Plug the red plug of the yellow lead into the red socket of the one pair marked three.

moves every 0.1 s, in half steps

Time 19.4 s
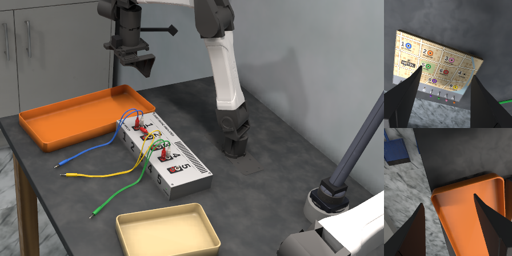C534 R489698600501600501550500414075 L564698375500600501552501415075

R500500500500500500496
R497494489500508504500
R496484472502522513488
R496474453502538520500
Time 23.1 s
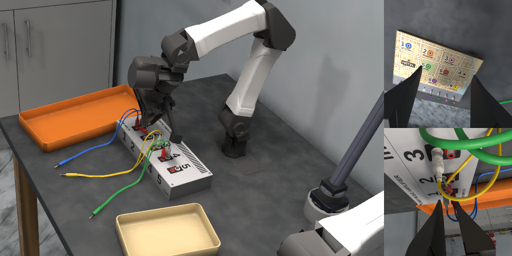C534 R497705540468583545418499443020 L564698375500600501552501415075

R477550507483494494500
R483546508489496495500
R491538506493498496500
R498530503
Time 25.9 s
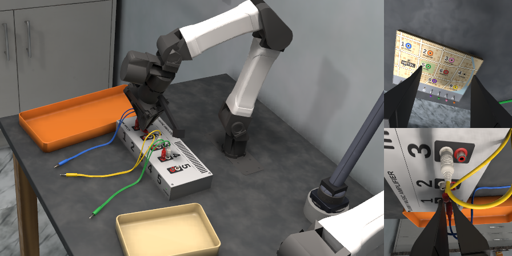C534 R495708541468589532432503426009 L564698375500600501552501415075

R503492488494440475500
R503494488495442474497
R502494489495454481500
R501494491497468486500
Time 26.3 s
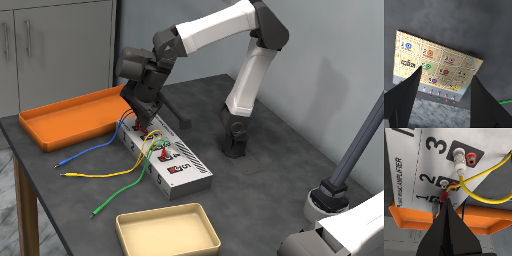C534 R495707540470593524452507413001 L564698375500600501552501415075

hold
hold
hold
R500500500500500500500 L500500500
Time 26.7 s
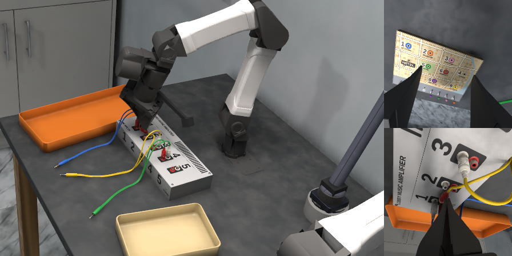C534 R496707539471593522456508410001 L564698375500600501552501415075

hold
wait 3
R495494504502516508506
R493490508502530515508
R493490512504546524500
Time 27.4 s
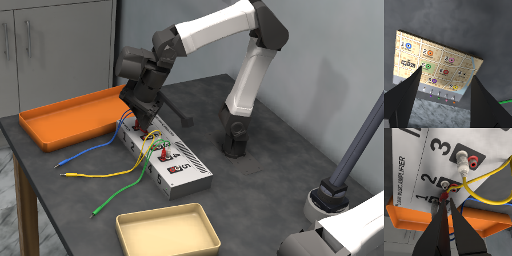C534 R496707539471593523454507412008 L564698375500600501552501415075

R495490516505554526505
R502496515506558525500
R510500515505560522504
R510502515506558520500
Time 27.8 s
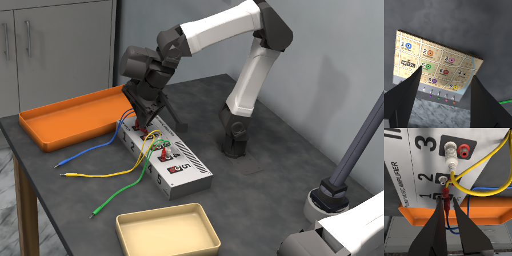C534 R495706541467589531434502425017 L564698375500600501552501415075

R508502514506554520503
R503508511506546518500
R495518509505536515500
R494526513505524508500
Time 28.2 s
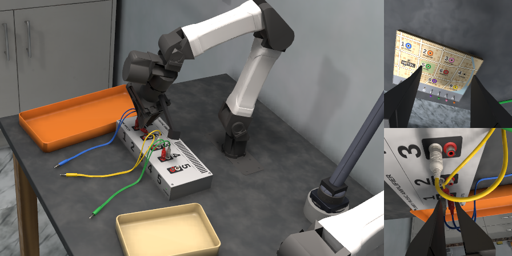C534 R495707541468586539420498440020 L564698375500600501552501415075

R495532516505512503500
R496532514
R498528511504502498500
hold
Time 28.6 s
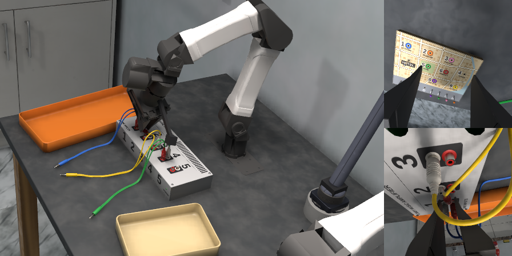C534 R495710543469586542418498443020 L564698375500600501552501415075

hold
R499510509
hold
hold
R502508508504502498497
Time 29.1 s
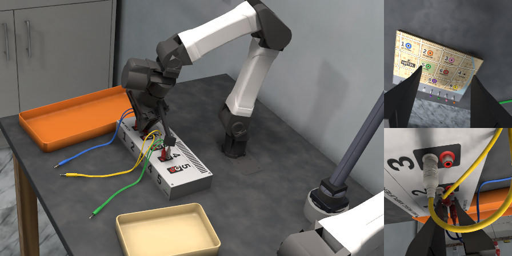C534 R495711543469586542417498444020 L564698375500600501552501415075

hold
R504508509504502498497
hold
R502508508504502498497
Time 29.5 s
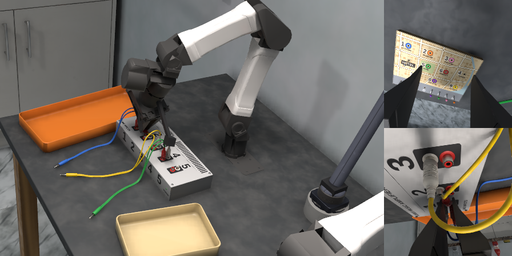C534 R495711543469586542417498444014 L564698375500600501552501415075

hold
hold
hold
R501508505501500498497
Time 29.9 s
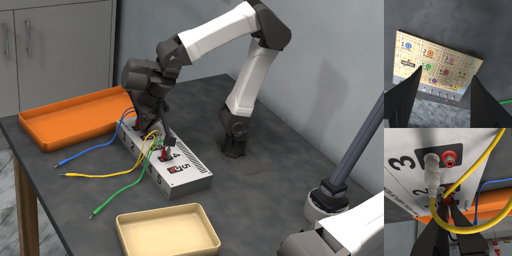C534 R495711543470585542417498444011 L564698375500600501552501415075

hold
hold
hold
R504490498499486495500
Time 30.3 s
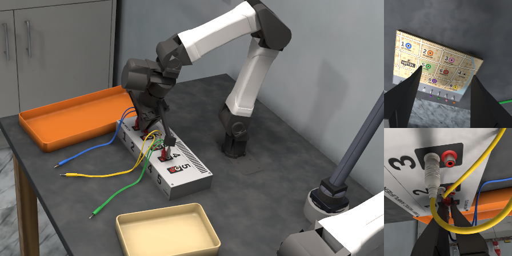C534 R495711543470585542417499444010 L564698375500600501552501415075

R506476490496472491500
R507468485494458487500
R503466483492448483500
R497472482491442480500
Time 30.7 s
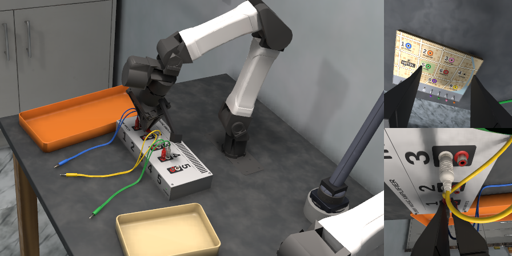C534 R496709542470588538425503434010 L564698375500600501552501415075

R499484483493440477500
R500490484493440477500
R502494485494440475500
R501492487494440475500
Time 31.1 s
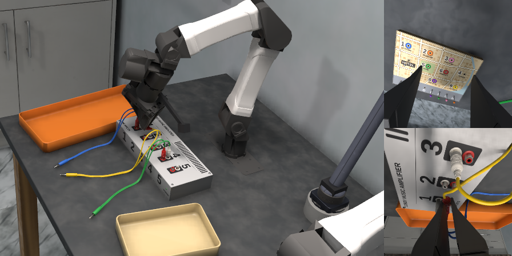C534 R496707540469591529441506419010 L564698375500600501552501415075

R499488486493440477500
R498486485493440477500
R499488486492440479500
R499488486493440477500
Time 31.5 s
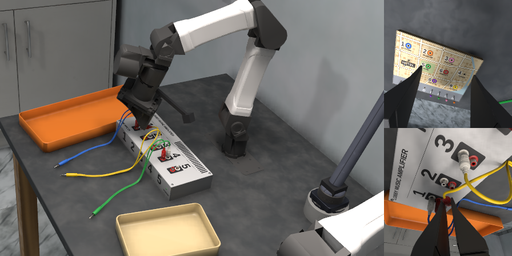C534 R495706538472594518467508406010 L564698375500600501552501415075

R499490486493442477500
R499490483493440477500
R498492480495440478500
R500492481494440480500
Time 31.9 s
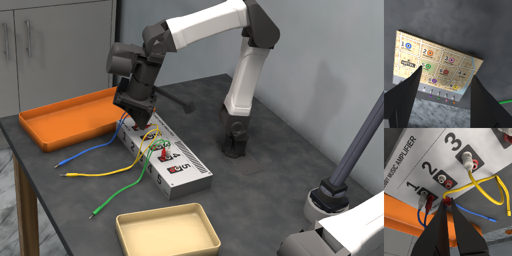C534 R494705536478597509492508401010 L564698375500600501552501415075

R499494483494440480500
R498494485492440479500
R494496482493440477500
R494498482493440477500
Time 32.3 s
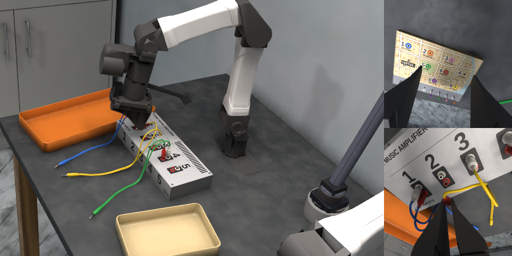C534 R494704534485599502517505402010 L564698375500600501552501415075

R494498482494442480500
R494500482494446482500
R495500485493454484500
R494500487496464488500
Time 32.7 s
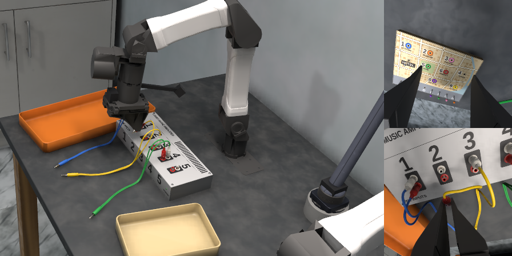C534 R492704532493600498539501408010 L564698375500600501552501415075

R495502490
R496500491
hold
R497498493499494497500
